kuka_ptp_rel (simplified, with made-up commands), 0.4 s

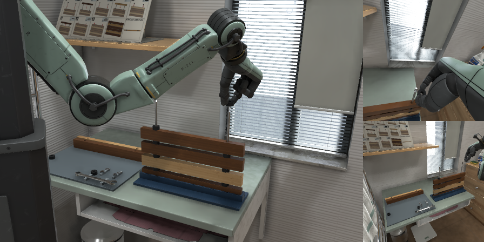R joints 98 30 94 30 -93 -6, 132 -628 1083, 35 9 -93, 26 -97 0, 8, tips 20 36 149, 21 73 150, 8 54 76, -13 52 67. Torso joints 751. Base. Camera -745 -152 1342, 89 -33 -31, -34 -94 1

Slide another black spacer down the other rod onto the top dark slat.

PTP_REL {A1 -1.32, A2 0.47, A3 -1.16, A4 -0.74, A5 1.14, A6 0.60}
GRIP(0.0)
SET_thumb({thumb_x -0.9, thumb_y -3.5, thumb_z 1.0})
SET_index({index_x -1.0, index_y 3.6, index_z 0.5})
SET_middle({middle_x 0.1, middle_y -1.0, middle_z 3.4})
SET_ring({ring_x 0.0, ring_y -1.6, ring_z 4.1})
